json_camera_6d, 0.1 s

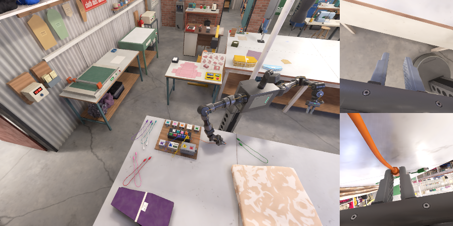R 610 340 1670, 80 43 41, 8 -76 64, 12. L 1518 -7 1620, -13 94 30, -97 -19 17, 27. Base. Camera 2391, -1 -66 -75
{"right": {"position": [0.610, 0.340, 1.670], "rotation": [-0.591, 0.478, 0.650, 0.085, -0.764, 0.640], "gripper": 0.012}, "left": {"position": [1.518, -0.007, 1.620], "rotation": [-0.218, 0.271, -0.938, -0.968, -0.187, 0.171], "gripper": 0.027}, "base": [0.000, 0.000, 0.000]}

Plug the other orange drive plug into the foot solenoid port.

{"right": {"position": [0.605, 0.300, 1.615], "rotation": [-0.600, 0.253, 0.759, 0.260, -0.836, 0.483], "gripper": 0.000}, "left": {"position": [1.518, -0.008, 1.620], "rotation": [-0.218, 0.270, -0.938, -0.967, -0.187, 0.171], "gripper": 0.027}, "base": [0.000, 0.000, 0.000]}
